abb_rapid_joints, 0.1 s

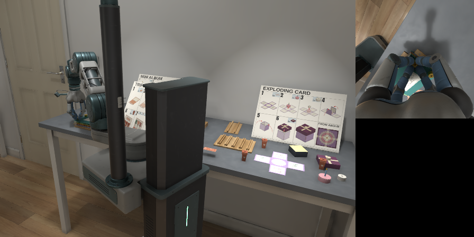R joints -17 29 47 67 0 66 64, 700 -56 55, 0 0 -100, 25 -97 0, 12, tips 0 -15 157, 16 0 157, 0 16 158, -16 0 158. Torso joints 583. Base. Camera -690 555 557, 65 -68 -33, -72 -70 3
MoveAbsJ [-16.7,29.0,46.6,67.1,-0.3,66.2,63.7], vmax, fine, tool0;
g_MoveTo 12.4;
Set_thumb [0.0,-15.2,157.4];
Set_index [15.9,0.0,156.9];
Set_middle [0.0,16.2,158.1];
Set_ring [-15.6,0.0,157.6];
Set_torso [582.6];
Set_base [0.0,0.0,0.0];

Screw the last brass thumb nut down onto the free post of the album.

MoveAbsJ [-18.8,31.7,47.5,65.5,-0.1,66.9,92.4], vmax, fine, tool0;
g_MoveTo 0.5;
Set_thumb [0.0,-9.5,154.7];
Set_index [9.9,0.0,153.6];
Set_middle [0.0,7.5,153.4];
Set_ring [-7.0,0.0,153.7];
